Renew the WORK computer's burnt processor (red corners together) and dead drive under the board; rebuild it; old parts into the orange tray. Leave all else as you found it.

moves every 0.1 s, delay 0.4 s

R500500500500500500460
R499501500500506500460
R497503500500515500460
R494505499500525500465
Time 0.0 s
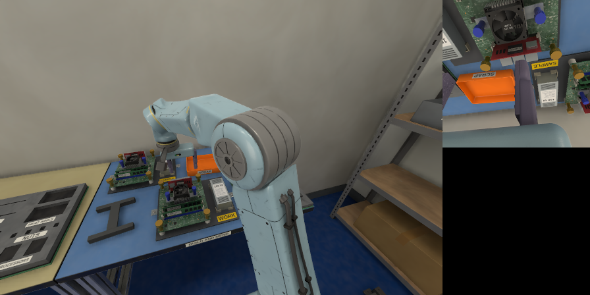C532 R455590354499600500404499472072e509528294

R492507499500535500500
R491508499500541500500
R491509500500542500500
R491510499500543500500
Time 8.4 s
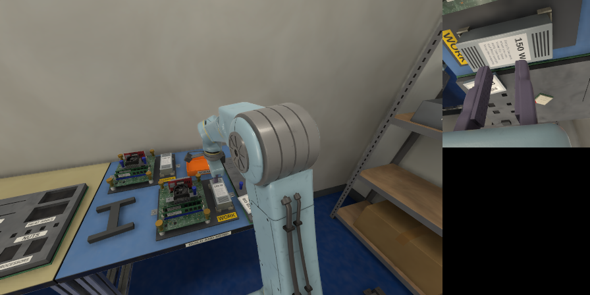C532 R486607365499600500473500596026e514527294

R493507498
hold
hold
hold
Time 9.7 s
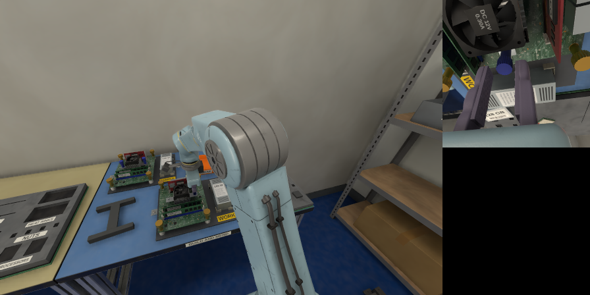C532 R469615360499600500473500596026e505529296

R500500500500500500474
hold
hold
hold
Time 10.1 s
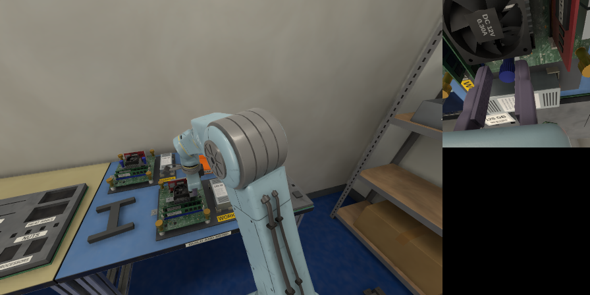C532 R469617359499600500473500596026e505529296

R500500500
hold
hold
hold
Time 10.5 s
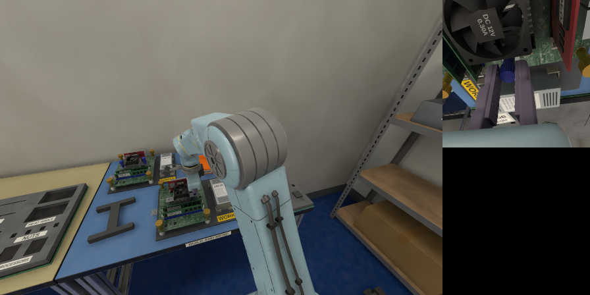C532 R469617359499600500473500596016e505529296

R500495500
R500489500
R501482500
R504481503
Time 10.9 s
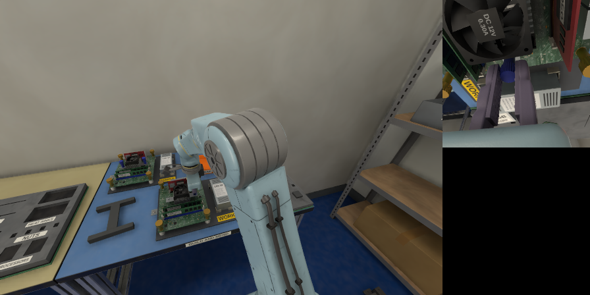C532 R469617359499600500473500596015e505529296

R517483510
R531489519
R543498527
R549504530
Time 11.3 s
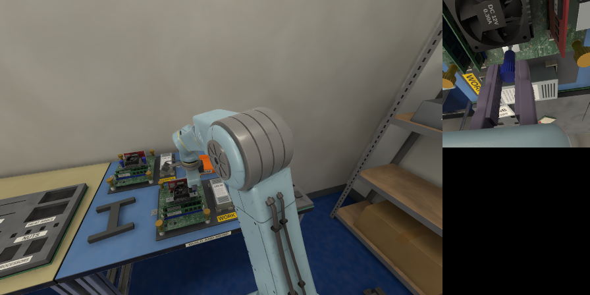C532 R470612359499600500473499596015e506529294

R553509532
R551512531
R549515530
R544517527
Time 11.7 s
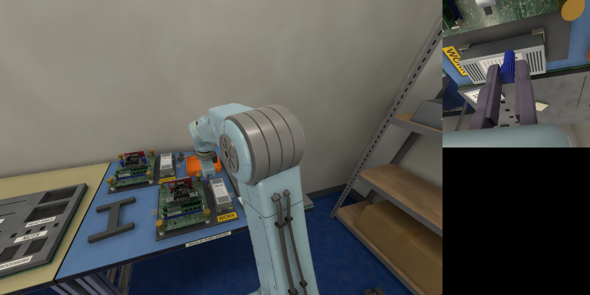C532 R484608368499600500473499596015e511528296

R531517519
R517515511
R507508504
R502503501
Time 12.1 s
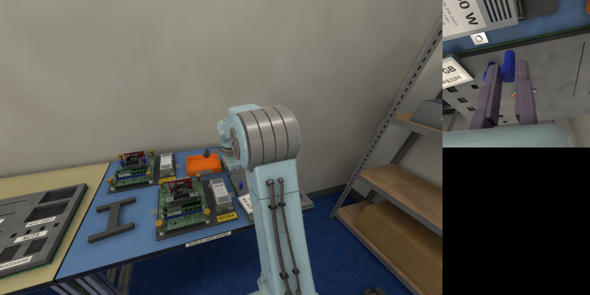C532 R507614382499600500473499596015e515531306

hold
hold
R499505500
R500510500
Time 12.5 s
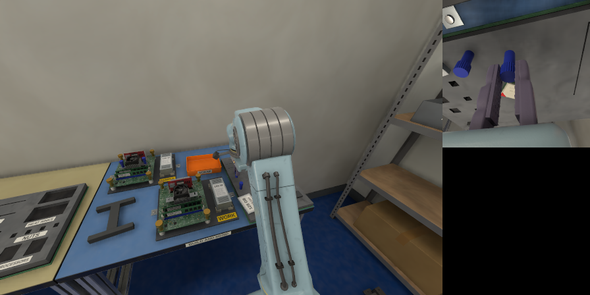C532 R514619386499600501473499596015e516534312

R500511500
R500509499
hold
hold
R500501501
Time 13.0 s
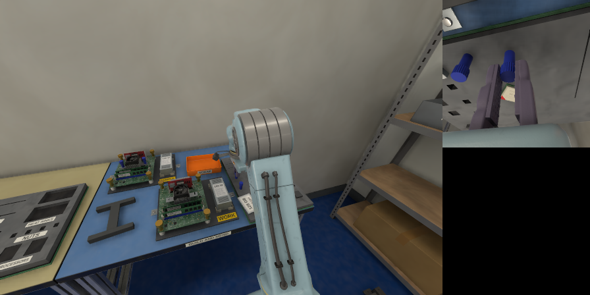C532 R513621386499600501473499596015e516534313

hold
R500501500500500500511
hold
hold
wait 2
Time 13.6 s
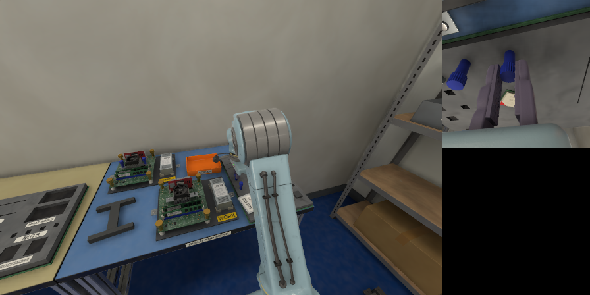C532 R513623386499600500473499596015e516535314

hold
R499498502
R499495503
R500489502
R499483500500500500537
R494478497
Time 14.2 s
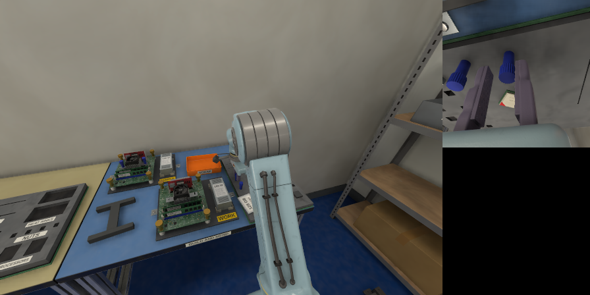C532 R513624386499600501473499596026e516535314

R487476494
R473477488
R460481483
R452484479
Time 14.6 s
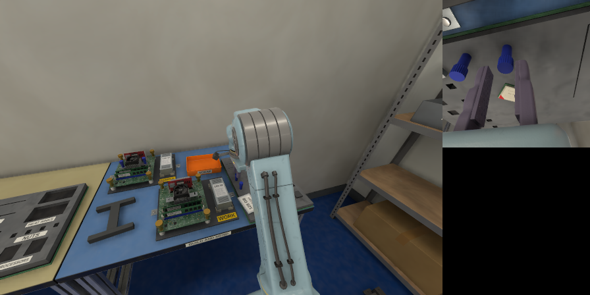C532 R513619387499600501473499596026e516534313

R450487478
R449491477
R449493478
R448495477
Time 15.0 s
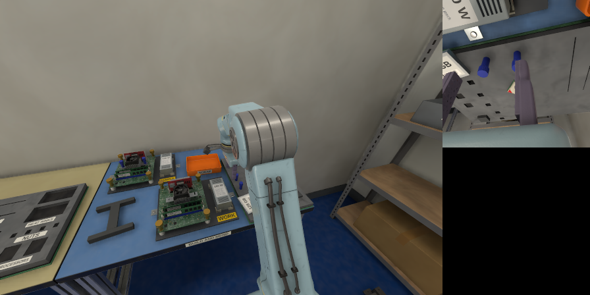C532 R502609382499600501473499596063e514531306

R449497477
R452502479
R459507482
R473511488
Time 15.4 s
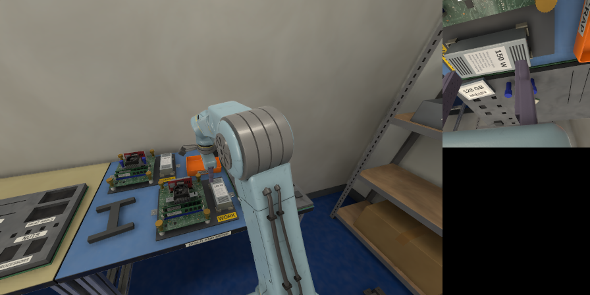C532 R480605372499600500473499596063e508530300

R488512495
R496508499
R499503500
hold
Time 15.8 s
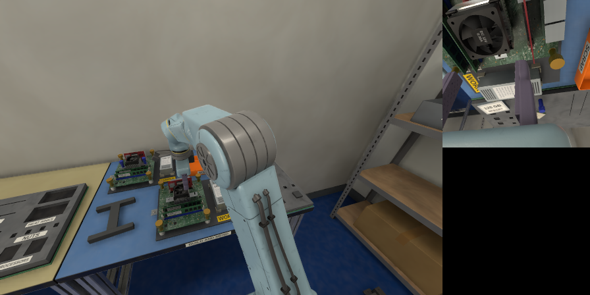C532 R459605362499600500473500596063e501531297

hold
R500507500
R500515500
R500517501
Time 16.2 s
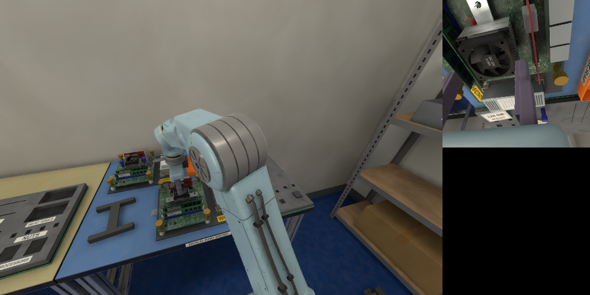C532 R455609361499600500473500596063e499532297

R500515500
R501514499
R501511498
R501506498
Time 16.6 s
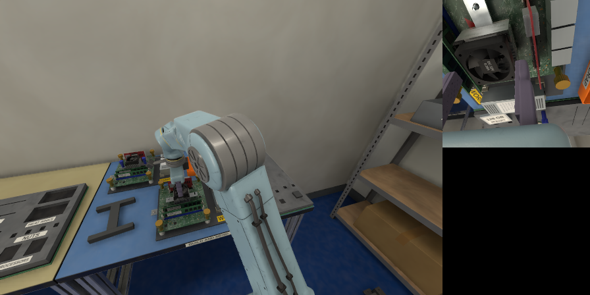C532 R455612361499600500473500596063e498533298

hold
hold
R499500500499499500460
R499500500499499500460
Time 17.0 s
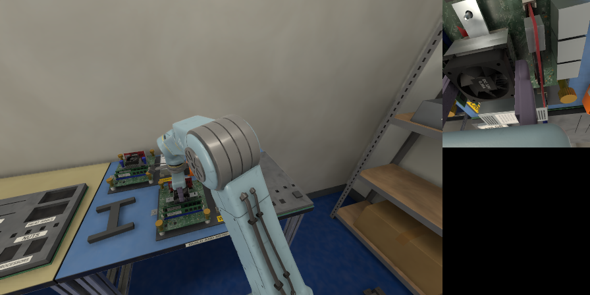C532 R456618361499600500473500596063e497533299

R500500500500500500460
R500500500501500500460
R500500500500500500490
R500500500500500500490
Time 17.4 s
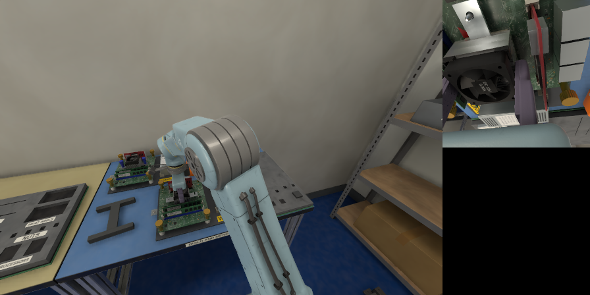C532 R456618361499600499472500596061e497534299

R500500500500500500490
hold
hold
hold
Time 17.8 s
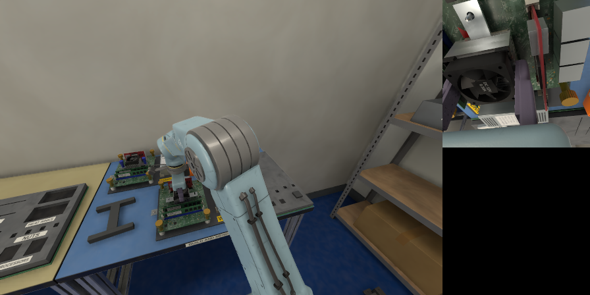C532 R456618361499600499472500596059e497534299

hold
R500495500
R500489500
R500481500
R501476501
R505470504
R511468508
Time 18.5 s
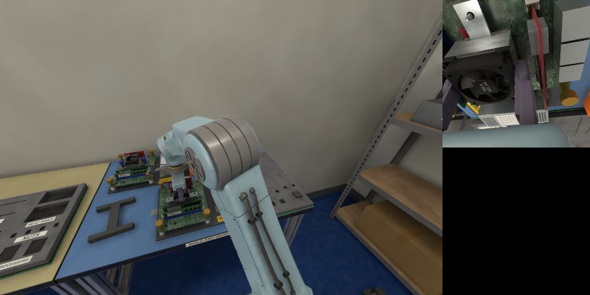C532 R456618360499600500472500596058e497533299

R525474520
R538483532
R546493539
R547498540
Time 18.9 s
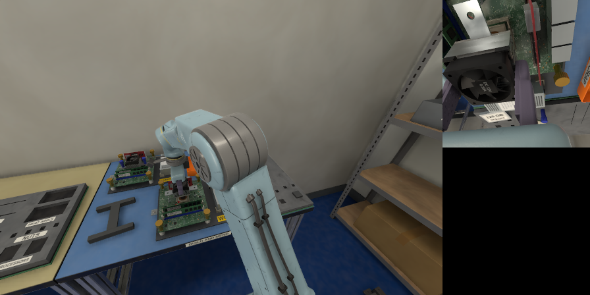C532 R456608361499600500472500596058e500532297

R548503540
R548506540
R548508540
R547511540
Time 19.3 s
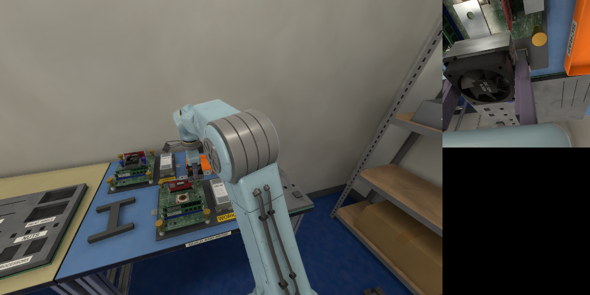C532 R471600374499600500472500596058e505532302

R547514539
R545517538
R543521536
R538525532
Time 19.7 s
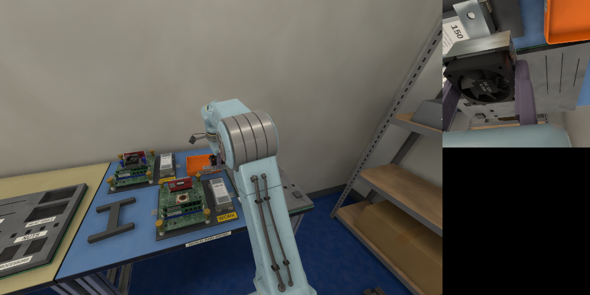C532 R492602391499600500472500596058e509536314

R525523520
R511519510
R503510503
hold
